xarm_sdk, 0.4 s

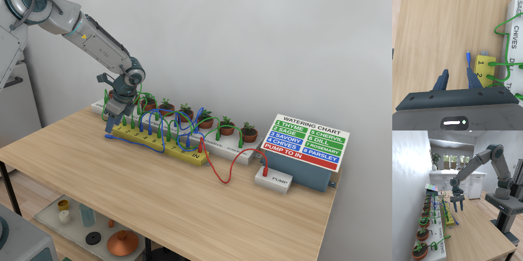R 596 111 87, -7 38 -92, 97 23 2, 44. Base. Camera -76 -588 625, 75 42 -51, 51 -86 4
arm.set_servo_cartesian([596.2, 111.3, 86.9, 178.8, -22.8, 103.6])
arm.set_gripper_position(342)
base.move(0.0, 0.0, 0.0)

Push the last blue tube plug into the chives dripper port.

arm.set_servo_cartesian([608.4, 135.6, 68.0, 179.0, -42.2, 79.2])
